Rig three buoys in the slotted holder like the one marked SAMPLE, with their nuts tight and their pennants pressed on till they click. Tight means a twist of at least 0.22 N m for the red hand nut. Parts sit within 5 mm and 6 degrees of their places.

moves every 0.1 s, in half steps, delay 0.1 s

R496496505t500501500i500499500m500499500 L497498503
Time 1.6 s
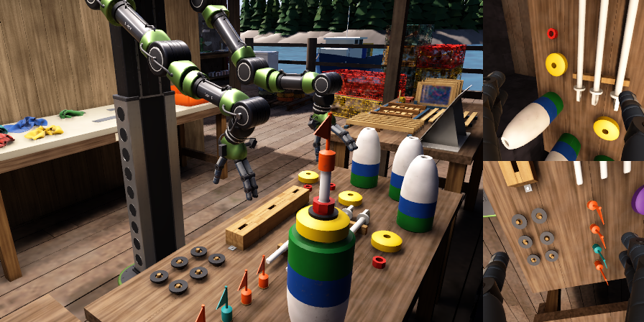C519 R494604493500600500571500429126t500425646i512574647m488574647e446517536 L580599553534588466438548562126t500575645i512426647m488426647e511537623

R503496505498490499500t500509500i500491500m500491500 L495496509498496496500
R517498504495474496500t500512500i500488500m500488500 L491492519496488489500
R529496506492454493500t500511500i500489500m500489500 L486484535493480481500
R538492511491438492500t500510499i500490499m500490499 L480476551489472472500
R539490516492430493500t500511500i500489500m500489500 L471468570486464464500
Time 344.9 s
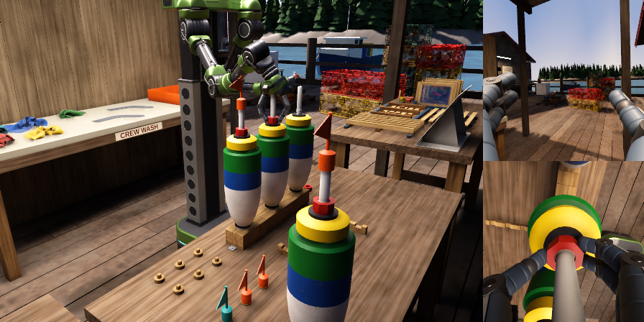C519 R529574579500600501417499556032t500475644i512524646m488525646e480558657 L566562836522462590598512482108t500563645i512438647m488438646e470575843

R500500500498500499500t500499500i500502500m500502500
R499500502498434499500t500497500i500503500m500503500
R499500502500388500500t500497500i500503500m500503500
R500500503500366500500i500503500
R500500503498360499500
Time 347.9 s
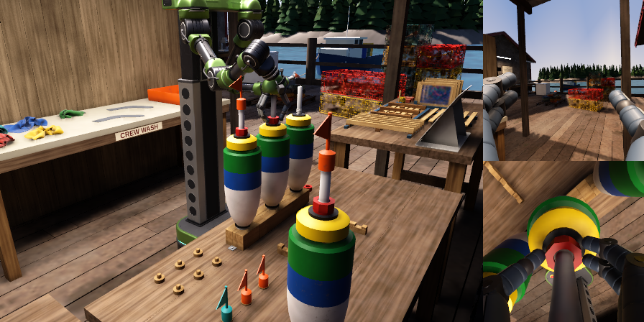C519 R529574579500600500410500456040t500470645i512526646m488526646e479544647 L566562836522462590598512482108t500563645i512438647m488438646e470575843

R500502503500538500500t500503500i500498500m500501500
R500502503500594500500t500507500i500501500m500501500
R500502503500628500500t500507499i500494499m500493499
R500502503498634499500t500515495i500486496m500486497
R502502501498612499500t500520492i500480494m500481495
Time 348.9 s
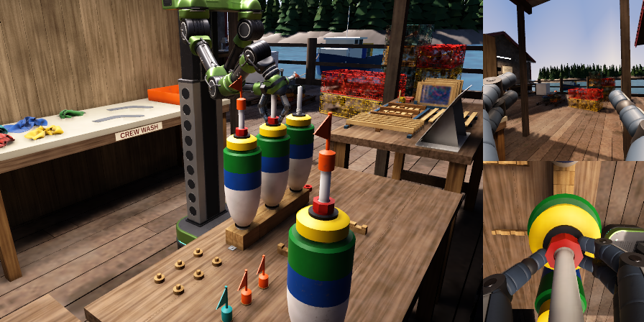C519 R530574579499600501414499551030t500475645i512524647m488522646e479557656 L566562836522462590598512482108t500563645i512438647m488438646e470575843

hold
Rt500516494i500484495m500488496
R500500500498500499500t500506499i500495499m500496499
R500500500498498499500t500499500i500501500m500501500
R499500502498496499500t500498500i500502500m500502500
R500502503498490499500t500497500i500503500m500503500
R499502502498460499500t500496500i500504500m500504500
R499502502500426500500t500495500i500506500m500507500
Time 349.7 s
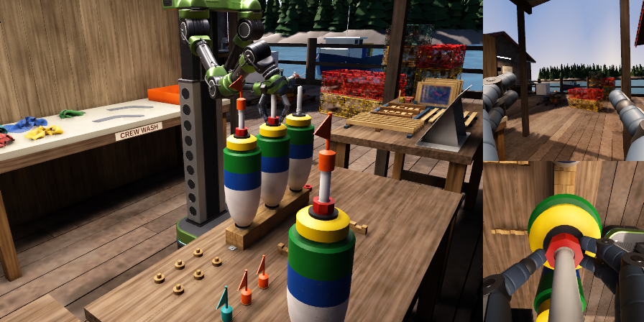C519 R530574579500600500411500546037t500472645i512527647m488525646e479557655 L566562836522462590598512482108t500563645i512438647m488438646e470575843

R497502503500400500500t500497500i500504500
R497502503501390498500t500498500
R497502503500388497500
R497502503500396497500t500503501i500495500m500496501
R500502503501430498500t500511501i500488500m500489501
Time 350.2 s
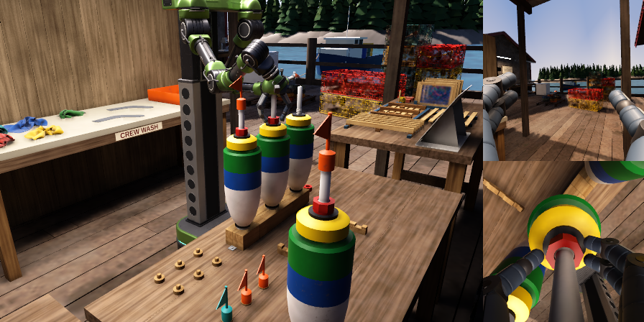C519 R529574580500600500404500471046t500468645i512531647m488531646e479546648 L566562836522462590598512482108t500563645i512438647m488438646e470575843

R500502503501470498500m500488500
R500502503500514500500t500505499i500495499m500496499
R499502502500544500500t500511495i500490496m500492496
R500502503500562500500t500519491i500483493m500486494
R500502503500568500500t500521491i500482494m500485495
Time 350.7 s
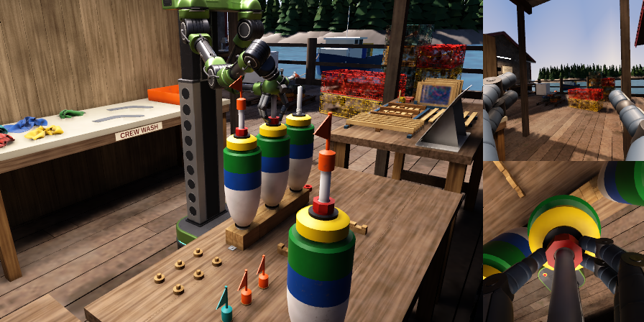C519 R529574580500600500406500466032t500475645i512526647m488524646e479547648 L566562836522462590598512482108t500563645i512438647m488438646e470575843

R502500501500568500500t500523491i500480493m500484495
R502500501498568499500
R502500501498568499500
R500500503498570499500
R500500500500570500500
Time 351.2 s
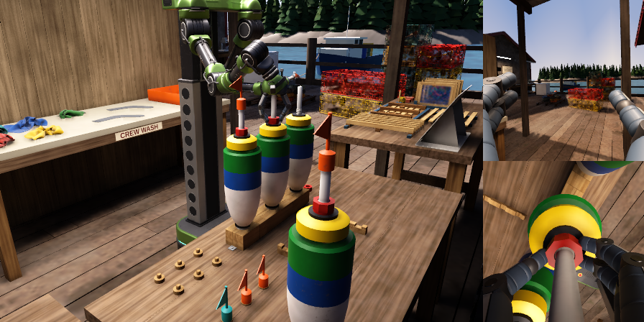C519 R530574579500600500402500518031t500476645i512525646m488523646e478555654 L566562836522462590598512482108t500563645i512438647m488438646e470575843

R500500500500564500500
R500500500498544499500
R499500502498524499500
hold
hold
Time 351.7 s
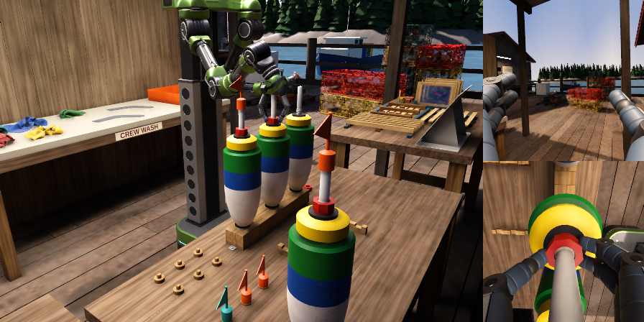C519 R530574579500600500414500551031t500476645i512525646m488522646e479558656 L566562836522462590598512482108t500563645i512438647m488438646e470575843

hold
R500500503500498500500t500511496i500489497m500492498
Rt500499500i500499500m500499500
R499500502500496500500t500499500i500502500m500501500
R499500502498490499500t500498500i500503500m500503500
R499502502498458499500t500497500i500504500m500504500
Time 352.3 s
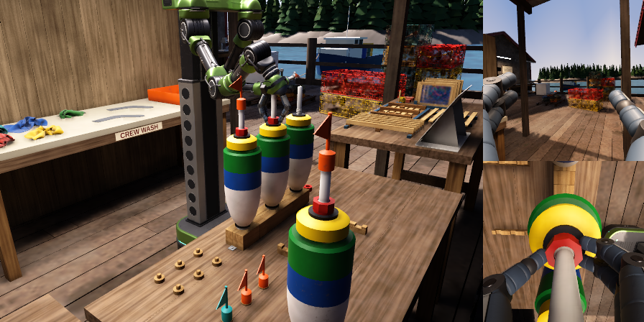C519 R530574579500600501413499549035t500474645i512527647m488524646e479557656 L566562836522462590598512482108t500563645i512438647m488438646e470575843

R497502503500424500500t500495500i500504500m500506500
R497502503500400500500t500495500m500506500
R499502502501392498500
R499502502501388498500t500498501
R497502503501394498500t500503501i500495500m500496501
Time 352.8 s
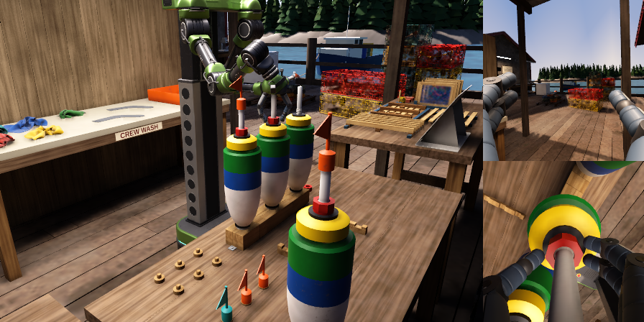C519 R529574580499600500401499489046t500468645i512531647m488531646e479549649 L566562836522462590598512482108t500563645i512438647m488438646e470575843

R497502503500428497500t500511501i500488500m500489501
R500502503500470497500t500511500m500488500
R500502503500514500500t500504499i500497499m500497499
R500502503500544500500t500509496i500493497m500494497
R500502503500560500500t500518492i500486495m500487495
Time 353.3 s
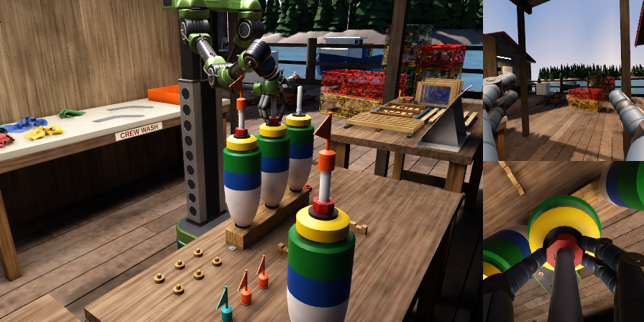C519 R529574579500600500409500458035t500474646i512526647m488526647e479546647 L566562836522462590598512482108t500563645i512438647m488438646e470575843

R500502503500566500500t500522491i500483494m500483494
R500500503500568500500
R500500503500570500500t500522492i500481494m500481494
R500500503501570498500
R500500503501566498500
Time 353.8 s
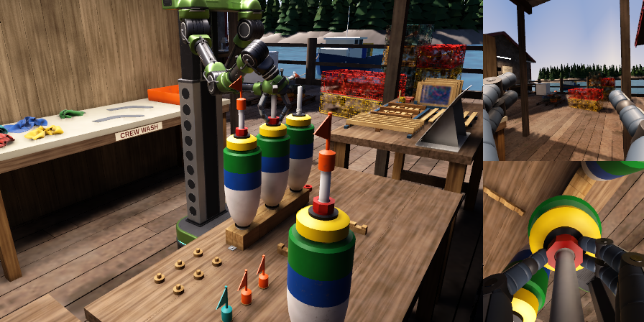C519 R530574579500600500400500507031t500476645i512525646m488523646e478554652 L566562836522462590598512482108t500563645i512438647m488438646e470575843

R499498502497480500500i500480494m500486496
R500498500497458500500
R498498499
hold
Ri500479493m500489497
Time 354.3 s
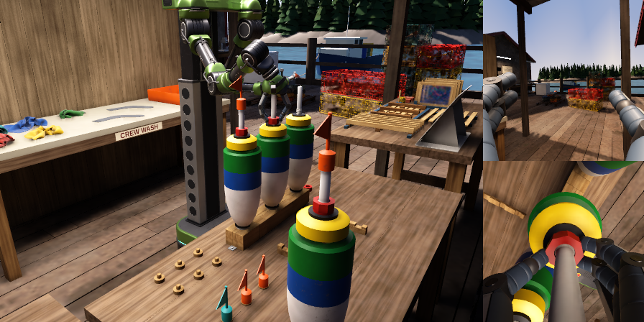C519 R530574580500600501400499504029t500477644i512526647m488520645e478553652 L566562836522462590598512482108t500563645i512438647m488438646e470575843

hold
R500500500498502499500
R500500500498508499500
R500500500498516499500
R499500502498520499500
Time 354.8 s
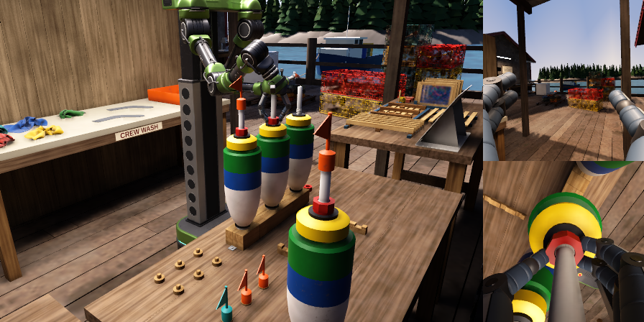C519 R530574579500600500400500510029t500477644i512526647m488521646e478553652 L566562836522462590598512482108t500563645i512438647m488438646e470575843

R499500502498518499500
hold
hold
hold
R500500500500516500500
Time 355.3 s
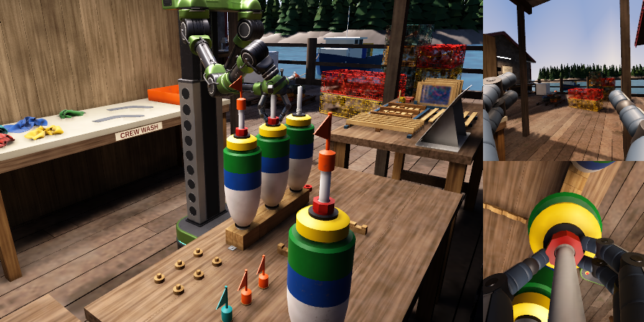C519 R530574579500600500401500517029t500477644i512525647m488521646e478554653 L566562836522462590598512482108t500563645i512438647m488438646e470575843

R500500500500530500500
R502500501498540499500
R500500503498540499500
R499500502498530499500
hold
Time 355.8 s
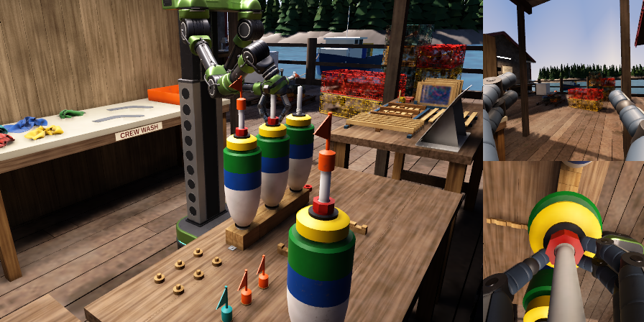C519 R530574579500600501408500540029t500477644i512526647m488521646e479556655 L566562836522462590598512482108t500563645i512438647m488438646e470575843

Rt500520492i500478492m500488496
hold
hold
R499500502500500500500t500510497i500488497m500494498
R499498502t500501500i500500501m500500501
Rt500499500i500501500m500502500
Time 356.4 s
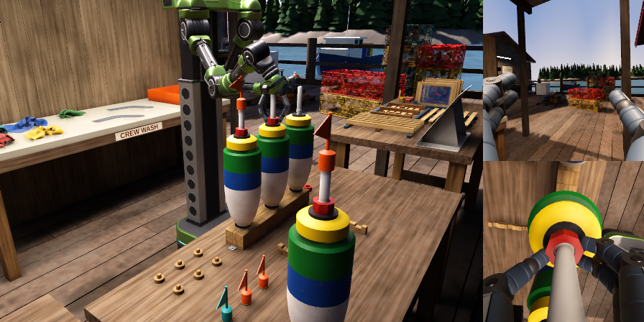C519 R530574579500600501409499540030t500476645i512526647m488521646e479556655 L566562836522462590598512482108t500563645i512438647m488438646e470575843

R499492502t500498500i500503500m500503500
R499466502t500497499i500503499m500504499
R499432502t500493500i500506499m500508500
R500406503t500492500m500508500
R499396504t500494501i500502500
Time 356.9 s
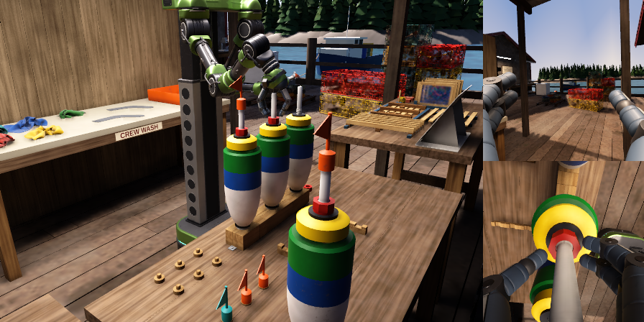C519 R530565579500600501409500541044t500470645i512532646m488529646e480552652 L566562836522462590598512482108t500563645i512438647m488438646e470575843

R499392504
R505398507t500495500i500503500m500506500
R536428529503498500500t500495500i500505500
R572466554504498501500
R607506566504496501500
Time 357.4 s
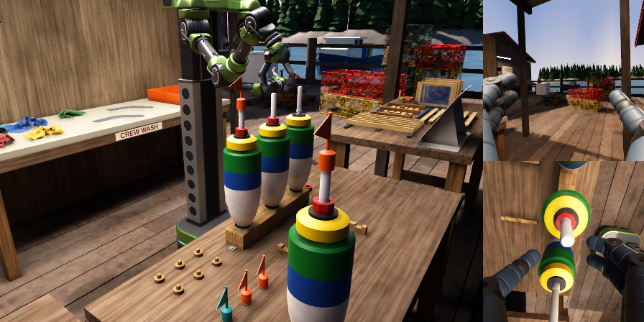C519 R535546583500600502409499541056t500463645i512536646m488536646e486543649 L566562836522462590598512482108t500563645i512438647m488438646e470575843

R626530562503494500500i500501500
R636550551501490496500
R635562543498490496500
R632572540497490495500
R627576543494490495500
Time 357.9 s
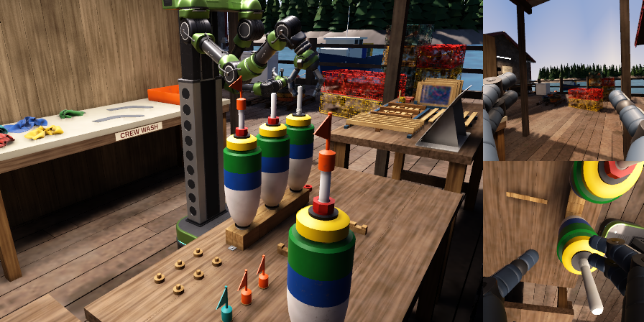C519 R565558594501600503406500535058t500462645i512537646m488536646e499542657 L566562836522462590598512482108t500563645i512438647m488438646e470575843

R620582554494490495500
R610586566492492493500
R598594577493494496500
R583600585493494496500
R566608589493494499500
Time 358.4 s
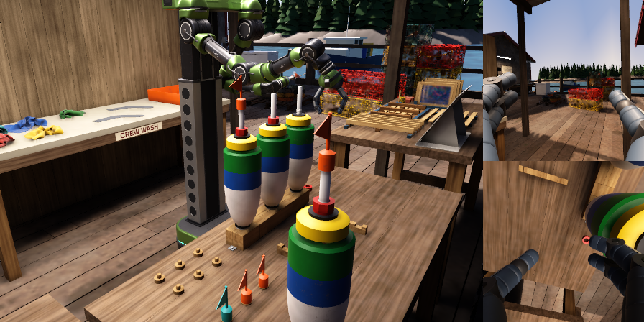C519 R590578609504600498404504529058t500462645i512537646m488536646e507546669 L566562836522462590598512482108t500563645i512438647m488438646e470575843

R546614590493494499500
R525624588496494502500
R507630583497494503500
R490632579497494503500
R480634575499494504500
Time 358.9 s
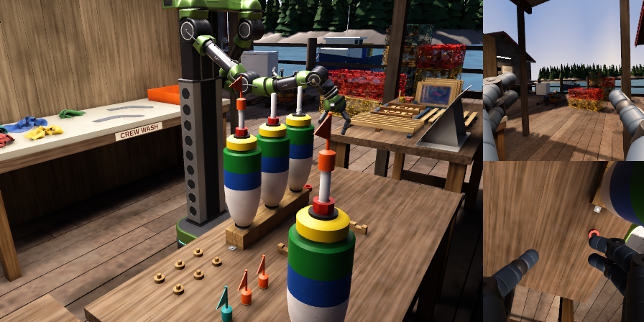C519 R596606628502600495403503524058t500462645i512537646m488536646e505560682 L567562836522462590598512482108t500563645i512438647m488438646e470575843

R470636572499494504500
R461636567500494503500
R455636564502496501500
R450632557503496503500
R446626551504496501500
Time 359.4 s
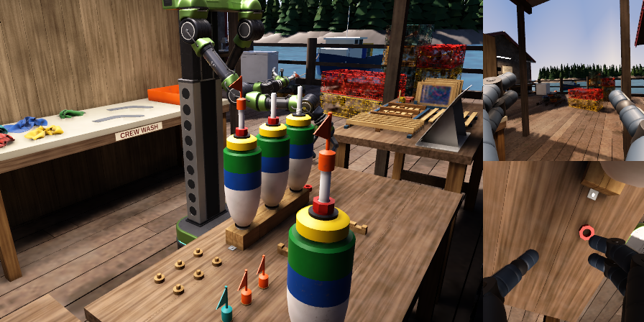C519 R588637643499600496402500520058t500462645i512537646m488536646e496573692 L566562836522462590598512482108t500563645i512438647m488438646e470575843

R446616544506498500500
R450598533507498498500
R461574524
R474544515504500498500
R488518505
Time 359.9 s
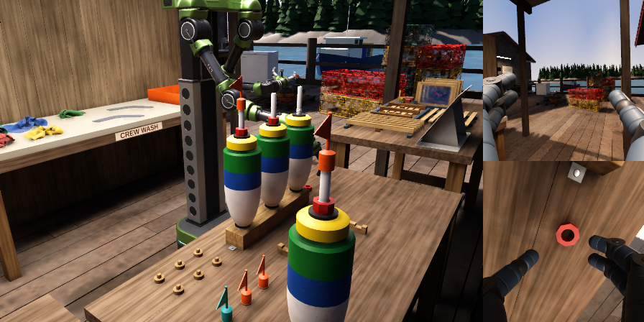C519 R578658650500600500402500519058t500462645i512537646m488536646e489579696 L566562836522462590598512482108t500563645i512438647m488438646e470575843

hold
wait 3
R499498502
R499510502
R499534502
R499554502t500505500i500495500m500495500
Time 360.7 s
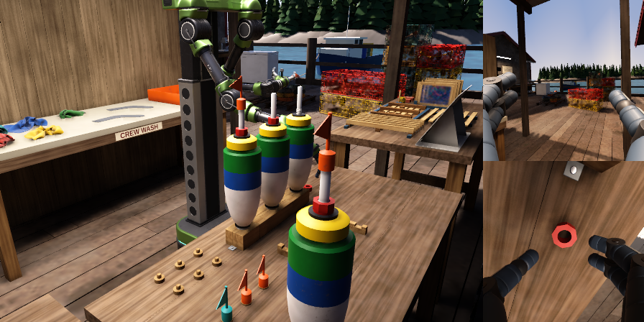C519 R578660651500600500402500519058t500462645i512537646m488536646e489578696 L566562836522462590598512482108t500563645i512438647m488438646e470575843

R499564502
R500560500t500505500i500495500
R500550500t500505500i500495500m500496500
R497534500t500505500i500495500m500496500
Rt500505500i500495500m500496500
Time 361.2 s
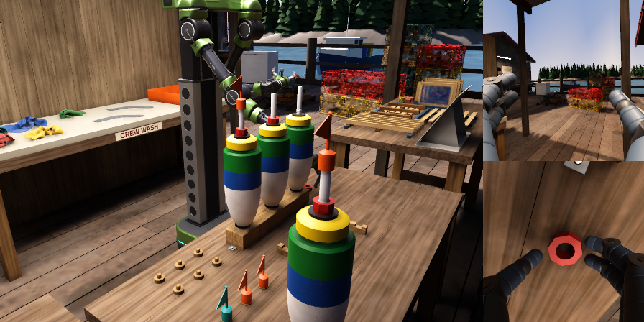C519 R578673651500600500402500519046t500468645i512531647m488531646e498571691 L567562836522462590598512482108t500563645i512438647m488438646e470575843

Rt500505500i500495500m500496500
Rt500505500i500495500m500496500
Rt500505500i500495500m500496500
Rt500499500i500499500m500496500
Rt500499500m500496501
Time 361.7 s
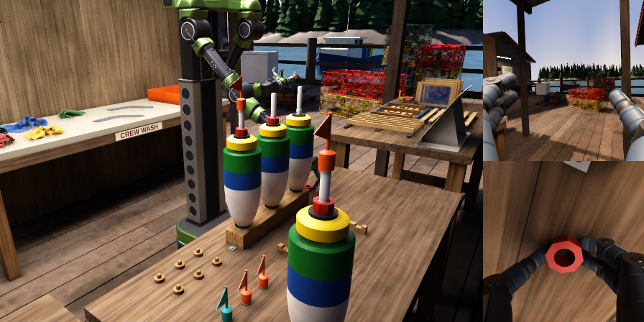C519 R578674651500600500402500519035t500474646i512526647m488526646e499570690 L566562836522462590598512482108t500563645i512438647m488438646e470575843

R499498502500498500500t500503499i500498499m500499500
Rt500509498i500495499m500498499
R499498502500500500500t500510498i500494499m500497499
R500484500m500496499
R500456500i500492498m500495499
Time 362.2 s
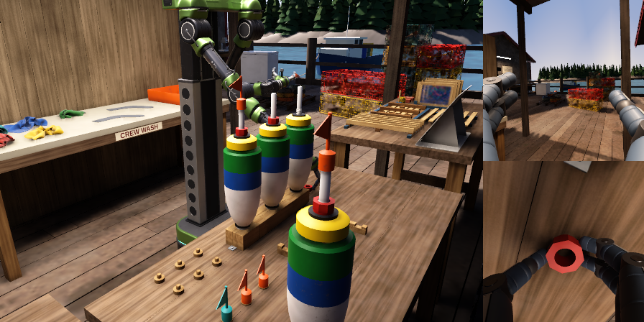C519 R578674651500600500402500519033t500476645i512526647m488525647e498570690 L567562836522462590598512482108t500563645i512438647m488438646e470575843

R502430504i500491498m500494498
R509412511502496501500
R524400521502490501500t500508497m500493498
R539384531503484503500t500510497i500490497
R548374539505480504500
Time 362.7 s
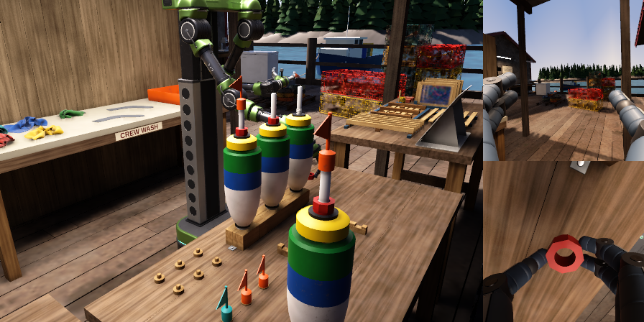C519 R582654654500600501401499514032t500476645i512526647m488524646e491577696 L566562836522462590598512482108t500563645i512438647m488438646e470575843

R550364543505478504500
R550360546503478503500m500493498
R546358548503478503500
R543360548503478503500
R543358548502478501500
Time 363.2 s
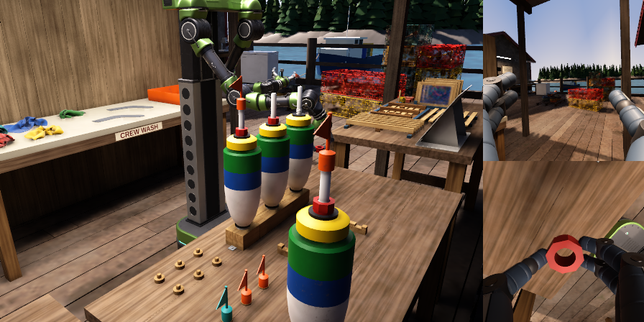C519 R593623664497600503400497496032t500476645i512525647m488524646e498573697 L567562836522462590598512482108t500563645i512438647m488438646e470575843

R542358549502478501500
R542358549502480501500
R539358550501480498500
R536358550501480498500
R535358551501480498500
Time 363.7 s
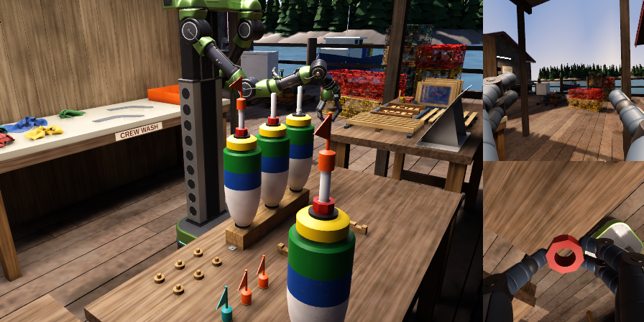C519 R603591675497600503402497480032t500476645i512525647m488524646e510563698 L567562836522462590598512482108t500563645i512438647m488438646e470575843

R532358552500480500500
R532356552498480499500
R531356553500480497500
R529360552500482497500
R525368548498482496500
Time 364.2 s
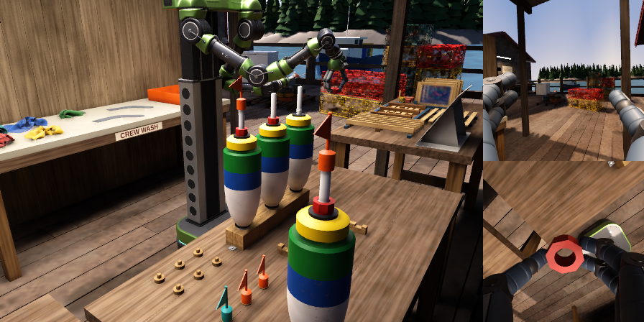C519 R611559687498600502406498465032t500476645i512525647m488524646e523547700 L567562836522462590598512482108t500563645i512438647m488438646e470575843

R519380543498484496500
R514400536500486497500
R509428526
R505460515501496498500
hold
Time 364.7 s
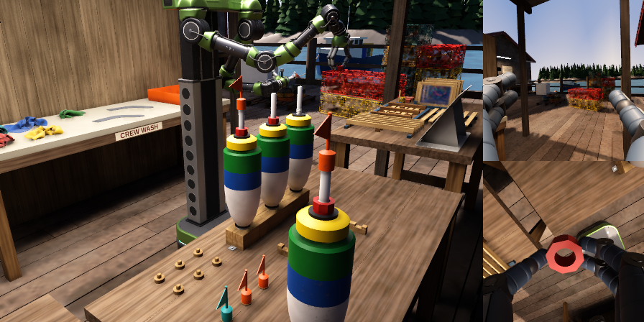C519 R615539694499600501410500457032t500476645i512525647m488524646e530533702 L567562837522462590598512482108t500563645i512438647m488438646e470575843

hold
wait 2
R496498499
R494500498
R493500496
hold
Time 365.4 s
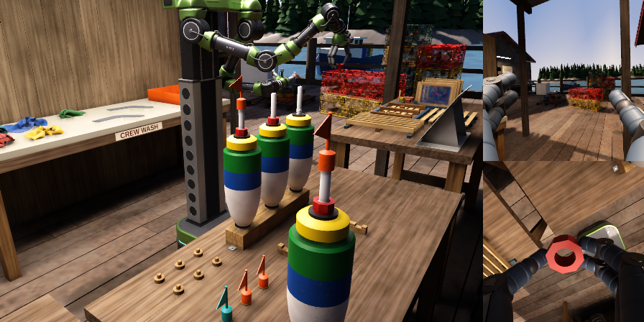C519 R614539694500600501410500457032t500476645i512525647m488524646e530534702 L567562837522462590598512482108t500563645i512438647m488438646e470575843

hold
hold
hold
B500496500
B500488500
R494498498498500499500 B500477500
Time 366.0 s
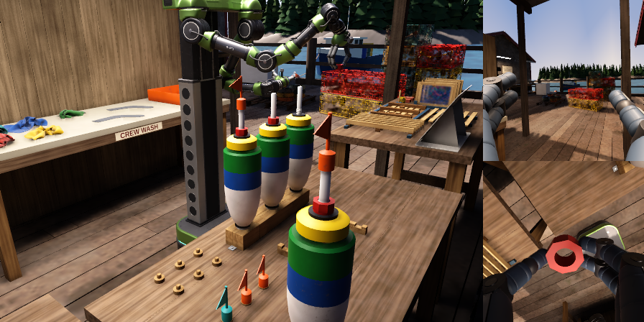C519 R614539694500600501410500457032t500476645i512525647m488524646e529534700 L566562836522462590598512482108t500563645i512438647m488438646e469575842

B500467500
B501458500
B501451499
B500444499
B500439500
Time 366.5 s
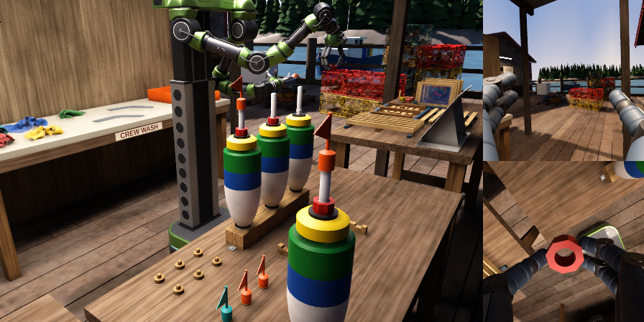C519 R600539676500600500410500457032t500476645i512525647m488524646e514534681 L553562818522462590598512481108t500563645i512438647m488438646e455575824

B501435500
B501433500
B501432499
B500433499
B500436499
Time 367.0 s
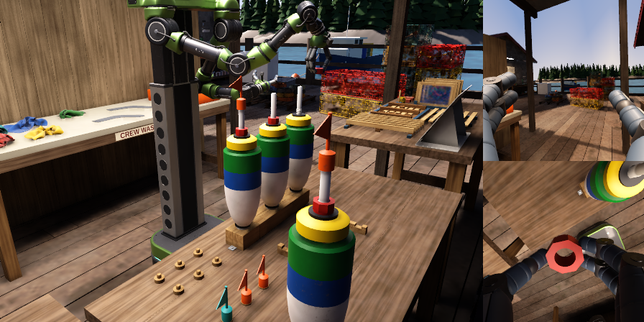C519 R578539647500600500410500457032t500476645i512525647m488524646e492534653 L531562790522462590597512481108t500563645i512438647m488438646e432575795

B501440500
B501445500
B500452500
B500460500
R500498506 B501469500
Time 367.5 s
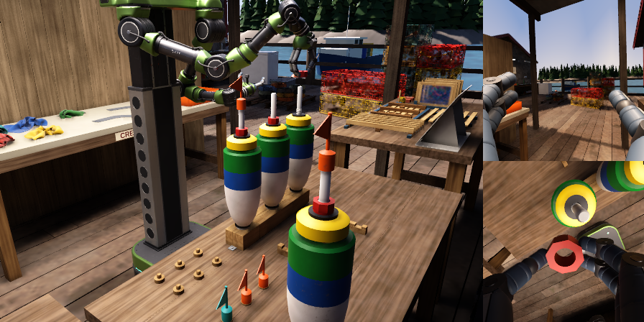C519 R559539623500600501410501457032t500476645i512525647m488524646e474534631 L512562766522462590597512481108t500563645i512438647m488438646e414575772

B501479500
B500489500
hold
hold
hold
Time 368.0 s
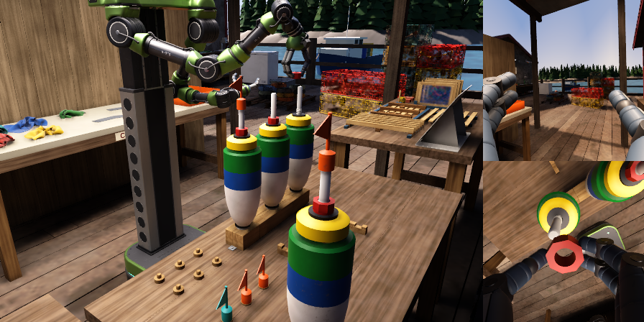C519 R554539617500600501410500457032t500476645i512525647m488524646e470534626 L507562760522462590597512481108t500563645i512438647m488438646e411575767

hold
hold
hold
R502488507
R508482518
